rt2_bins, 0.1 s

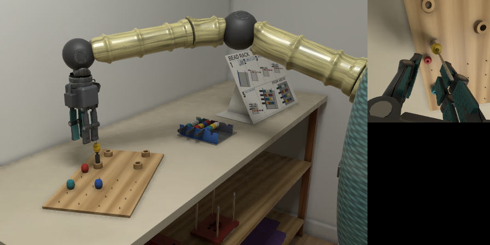R 885 115 125, 0 1 -100, -99 13 0, 36. Base. Camera 97 914 541, 47 -82 -33, -87 -50 1

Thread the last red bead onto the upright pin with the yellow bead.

0 129 131 126 127 129 136 174 128 128 128
